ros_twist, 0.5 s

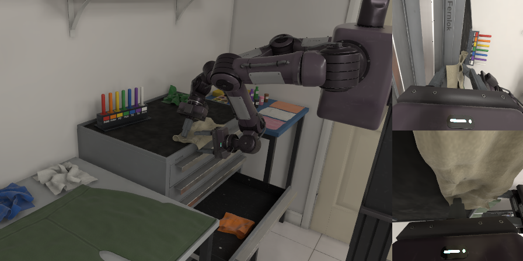R 617 85 977, -5 57 -82, -100 -9 0, 0. L 541 99 973, 97 7 -23, 23 1 97, 58. Base. Camera -101 1172 1545, 48 -79 -39, -84 -54 7

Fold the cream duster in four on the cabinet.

right_twist: {linear: {x: -0.001, y: 0.000, z: 0.000}, angular: {x: 0.00, y: 0.00, z: 0.00}}
right_gripper: {position: 0.000}
left_twist: {linear: {x: -0.003, y: -0.001, z: 0.002}, angular: {x: 0.00, y: 0.00, z: 0.00}}
left_gripper: {position: 0.058}
cmd_vel: {linear: {x: 0.000, y: 0.000}, angular: {z: 0.000}}
